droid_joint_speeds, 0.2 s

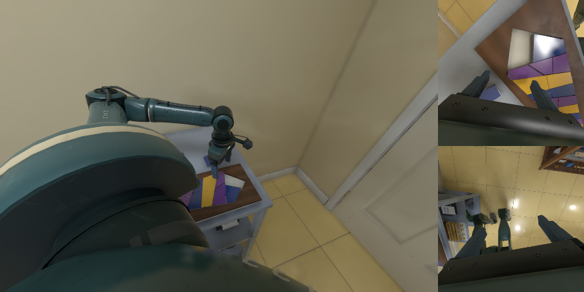R joints -12 125 34 125 -51 85 -133, 320 -266 296, 0 0 -100, 0 -100 0, 110. L joints 52 85 -64 122 81 -81 -32, 340 374 60, 0 0 -100, -93 -36 0, 86. Torso joints 323. Base. Head 52 40. Camera 82 67 501, 48 60 -64, 78 -62 0

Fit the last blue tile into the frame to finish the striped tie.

[0.00, 0.00, 0.00, 0.00, 0.00, 0.00, 0.00, 0.00, -0.08, 0.20, 0.06, -0.37, 0.17, 0.13, 1.26, 0.21, 0.000, 0.000, 0.000, 0.00, 0.00, 0.00]
